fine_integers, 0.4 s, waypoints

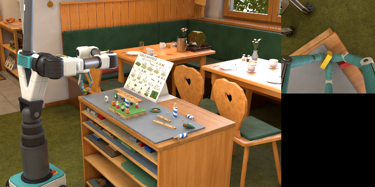R 515 139 802, 0 0 -100, 97 25 0, 8, tips 0 -13 199, 6 6 198, -7 6 198. Base. Camera -986 -1862 1628, 68 66 -32, 69 -72 0
51542,13921,80186,-19269,-24794,-44,755,0,-1272,19908,571,619,19793,-701,624,19762,0,0,0

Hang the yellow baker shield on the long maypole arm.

51530,13669,81740,-19318,-24747,-43,0,0,-643,19708,342,142,19630,-438,257,19620,-8,8,-3
